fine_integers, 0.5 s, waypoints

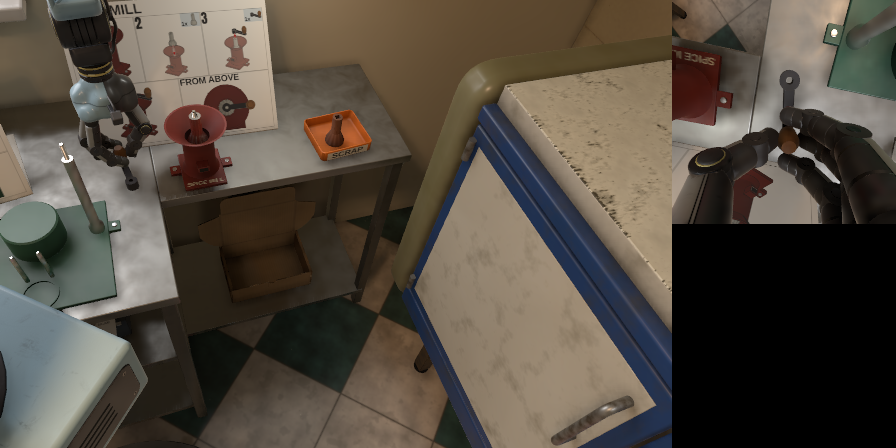R 645 330 68, -8 -9 -99, -76 65 0, 19, tips 0 -17 175, 30 4 174, 0 25 177, -30 4 174. Base. Camera 63 -284 879, 59 14 -80, 37 -92 11
64485,32952,6798,12685,-27503,759,1856,0,-1719,17505,3034,390,17393,0,2467,17666,-3034,373,17384,0,0,0

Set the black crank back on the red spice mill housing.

68893,29391,17406,9887,-28894,438,383,0,-167,16816,3034,442,17409,0,509,16875,-3034,394,17438,9,0,0
